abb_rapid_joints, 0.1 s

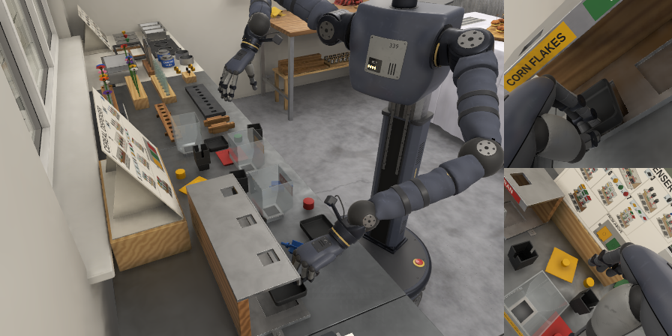R joints 1 112 -1 135 73 -50 58, 428 -328 305, 0 0 -100, 100 0 0, 96, tips 15 -12 123, 21 106 124, 4 106 125, -13 107 122, -28 104 102. L joints 56 32 -75 63 47 -22 24, 716 180 48, 26 -11 -96, -90 35 -28, 0, tips 15 -40 124, 23 -53 126, 6 -54 125, -10 -42 56, -22 -41 51. Torso joints 736. Base. Camera 1221 592 819, -55 -62 -56, -72 69 -5
T_ROB_R: MoveAbsJ [0.6,112.1,-1.4,134.9,73.4,-49.7,58.2], vmax, fine, tool0;
T_ROB_R: g_MoveTo 96.0;
T_ROB_R: Set_thumb [14.9,-12.0,123.1];
T_ROB_R: Set_index [21.1,105.6,124.2];
T_ROB_R: Set_middle [3.9,106.3,125.3];
T_ROB_R: Set_ring [-12.6,106.7,121.6];
T_ROB_R: Set_little [-28.2,104.3,102.2];
T_ROB_L: MoveAbsJ [56.5,32.3,-75.5,63.2,46.9,-22.1,24.1], vmax, fine, tool0;
T_ROB_L: g_MoveTo 0.0;
T_ROB_L: Set_thumb [14.8,-39.7,123.6];
T_ROB_L: Set_index [23.4,-52.9,125.5];
T_ROB_L: Set_middle [6.3,-53.8,124.7];
T_ROB_L: Set_ring [-10.4,-42.4,56.0];
T_ROB_L: Set_little [-21.9,-41.5,51.1];
Set_torso [736.1];
Set_base [0.0,0.0,0.0];

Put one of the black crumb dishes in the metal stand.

T_ROB_R: MoveAbsJ [0.6,112.1,-1.4,134.9,73.4,-49.7,58.1], vmax, fine, tool0;
T_ROB_L: MoveAbsJ [55.9,31.1,-74.7,61.6,45.5,-21.3,24.7], vmax, fine, tool0;
T_ROB_L: Set_thumb [16.2,-51.3,119.2];
T_ROB_L: Set_index [22.4,-46.1,122.5];
T_ROB_L: Set_middle [5.9,-48.7,122.2];
T_ROB_L: Set_ring [-10.6,-42.6,55.7];
T_ROB_L: Set_little [-21.3,-40.6,51.8];
